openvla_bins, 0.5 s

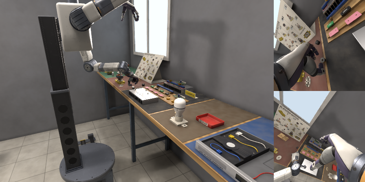R -59 -552 1239, 3 95 32, 91 -15 38, 96, tips 15 -12 123, 21 106 124, 4 106 125, -13 107 122, -28 104 102. L -34 -51 1444, -6 85 52, -78 28 -56, 20, tips 17 -23 107, 17 -71 108, 6 -43 74, -10 -41 66, -21 -39 59. Camera 1237, -3 -95 -31

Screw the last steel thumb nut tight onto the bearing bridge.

128 128 128 128 128 128 255 128 128 128 128 128 128 128 128 128 128 128 128 128 128 128 126 145 138 127 125 129 52 128 128 128 128 128 128 128 128 128 128 128 128 128 128 128
